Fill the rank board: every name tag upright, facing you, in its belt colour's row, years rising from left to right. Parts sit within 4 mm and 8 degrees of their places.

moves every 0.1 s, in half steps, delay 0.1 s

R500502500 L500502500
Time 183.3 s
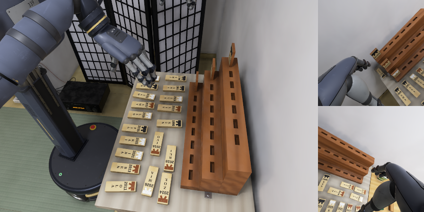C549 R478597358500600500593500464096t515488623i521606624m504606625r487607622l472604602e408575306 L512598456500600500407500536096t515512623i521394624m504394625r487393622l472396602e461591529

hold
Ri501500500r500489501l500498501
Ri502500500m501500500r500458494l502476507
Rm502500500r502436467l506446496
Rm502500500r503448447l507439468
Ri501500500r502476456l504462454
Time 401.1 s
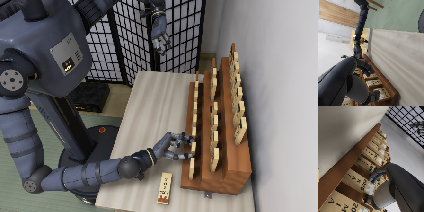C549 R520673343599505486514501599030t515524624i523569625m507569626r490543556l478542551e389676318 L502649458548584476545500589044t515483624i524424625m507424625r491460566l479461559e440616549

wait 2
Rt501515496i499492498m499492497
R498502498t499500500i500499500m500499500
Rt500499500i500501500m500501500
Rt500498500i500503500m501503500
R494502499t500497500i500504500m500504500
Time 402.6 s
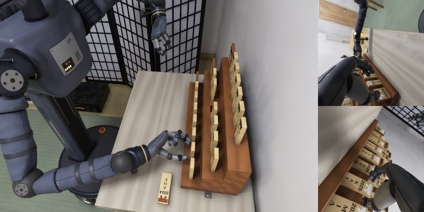C549 R514672343596516477525491596044t515517624i523576625m507577626r490540563l479539558e382675315 L502649458548584476545500589044t515483624i524424625m507424625r491460566l479461559e440616549

R472502484526524518500r500500502e499550579
R475502478526526518500r500500502e507548584
R475504476526524518500
R475504476526524516500
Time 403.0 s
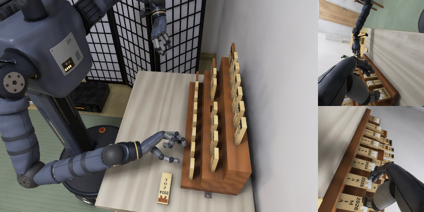C549 R508673339587535465544478587044t515518624i523576625m507577626r490540565l478539560e379684330 L502649458548584476545500589044t515483624i524424625m507424625r491460566l479461559e440616549

R477504477526524516500
R479506475526524518500
R479504475524524517500
R481504475524524517500e535508537
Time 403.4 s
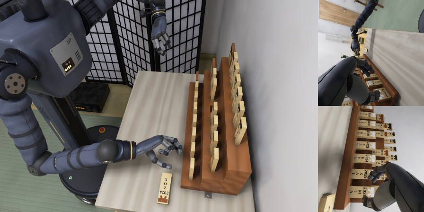C549 R503674333574553459562469572044t515518624i523576625m507577626r490540566l478539560e381688342 L502649458548584476545500589044t515483624i524424625m507424625r491460566l479461559e440616549

R481506473526524518500e531498506
R484506472526522518500e531496494
R484508470524522517500e536496501
R486508472524524517500e535494495
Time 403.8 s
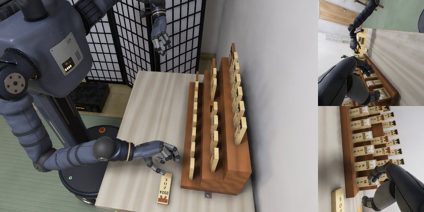C549 R499676327558570460578467553044t515518624i523576625m507577626r490540566l478539560e384688342 L502649458548584476545500589044t515483624i524424625m507424625r491460566l479461559e440616549

R486508472526524516500e536492491
R486510470526522518500e542494500
R488510468524522517500e546494504
R490510468524524517500e544490492
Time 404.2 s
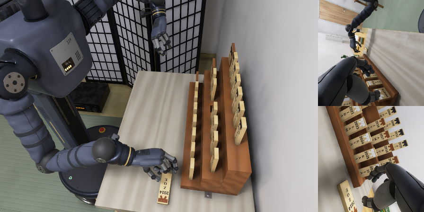C549 R496678321541585466590470532044t515518624i523576625m507577626r490540566l478539560e389687341 L502649458548584476545500589044t515483624i524424625m507424625r491460566l479461559e440616549

R490512470526524518500e537486479
R490514468526522518500e539486483
R492514467524522515500e545486494
R496518469524522515500
